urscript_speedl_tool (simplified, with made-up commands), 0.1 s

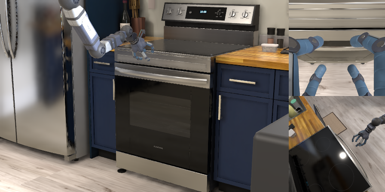R 11 431 2927, 46 64 61, 29 54 -79, 66, tips 0 -41 147, 41 0 147, 0 41 147, -41 0 147. Base. Camera 1342, 0 23 97, 100 0 0

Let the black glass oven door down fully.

speedl(in_tool([-0.055, 0.055, 0.061, 0.00, 0.00, 0.00]), a=5)
rq_move(143)
set_thumb([0.000, 0.000, 0.000])
set_index([0.000, 0.000, 0.000])
set_middle([0.000, 0.000, 0.000])
set_ring([0.000, 0.000, 0.000])
set_base([0.000, 0.000, 0.00])
